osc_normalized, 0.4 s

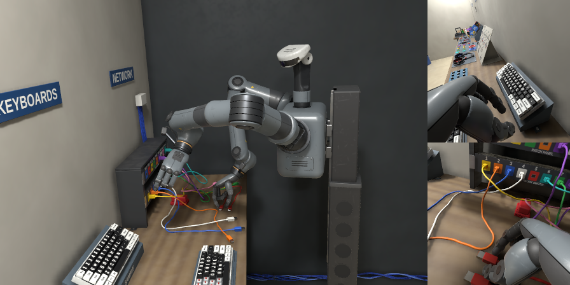R 374 50 16, -9 42 -90, 100 8 -6, 10, tips 26 28 124, 25 64 125, 6 44 75, -13 40 67. L 488 387 220, 44 10 -89, 22 -97 0, 9, tips 25 -28 124, 25 -64 125, 6 -43 75, -13 -40 67. Base. Camera -73 1486 674, 30 -92 -25, -95 -30 -5

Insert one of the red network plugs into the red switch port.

[0.001, 0.001, -0.011, 0.000, 0.000, 0.000, 0.85, -0.003, 0.025, 0.000, -0.004, -0.014, -0.001, 0.000, 0.000, 0.000, 0.000, 0.000, 0.000, 0.000, 0.000, 0.000, 0.000, 0.000, 0.000, 0.80, 0.000, 0.000, 0.000, 0.000, 0.000, 0.000, 0.000, 0.000, 0.000, 0.000, 0.000, 0.000, 0.000, 0.000, 0.000]
